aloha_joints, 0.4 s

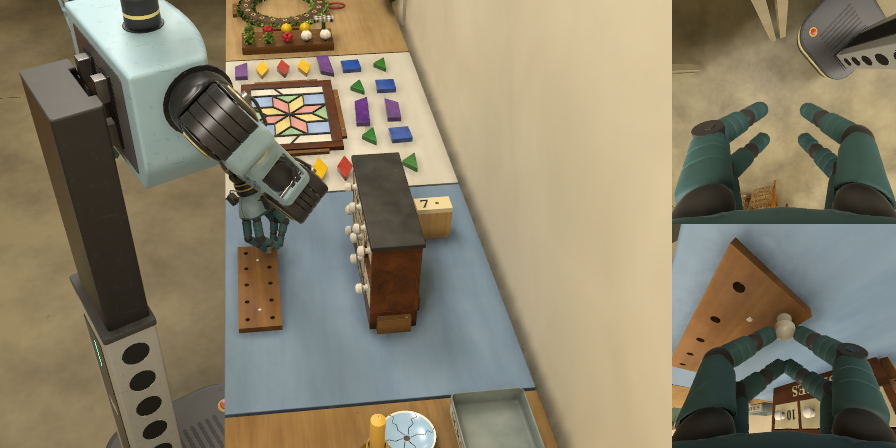R joints 35 -4 -99 75 29 -100 72, 264 14 47, 14 -40 -90, 95 33 0, 14, tips 19 -14 130, 19 16 131, -19 5 126, -19 -5 126. L joints 14 116 -100 132 5 -13 125, 87 421 138, 7 -7 -99, -72 -70 0, 30, tips 18 23 131, 19 -23 131, -19 -23 131, -19 23 131. Torso joints 897. Base. Camera -317 -1197 1215, 40 65 -64, 85 -53 0
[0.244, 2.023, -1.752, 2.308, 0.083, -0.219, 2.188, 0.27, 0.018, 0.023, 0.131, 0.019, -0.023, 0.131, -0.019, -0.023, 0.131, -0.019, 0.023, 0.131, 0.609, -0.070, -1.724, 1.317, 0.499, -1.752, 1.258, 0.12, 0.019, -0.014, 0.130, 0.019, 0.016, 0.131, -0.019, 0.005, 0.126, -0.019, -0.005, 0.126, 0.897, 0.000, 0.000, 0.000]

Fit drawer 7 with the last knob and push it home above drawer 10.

[0.244, 2.023, -1.753, 2.308, 0.083, -0.220, 2.188, 0.28, 0.018, 0.023, 0.131, 0.019, -0.024, 0.131, -0.019, -0.024, 0.131, -0.019, 0.024, 0.131, 0.628, -0.048, -1.701, 1.403, 0.511, -1.817, 1.267, 0.00, 0.019, 0.003, 0.122, 0.019, -0.013, 0.115, -0.019, -0.010, 0.117, -0.019, 0.010, 0.117, 0.897, 0.000, 0.000, 0.000]
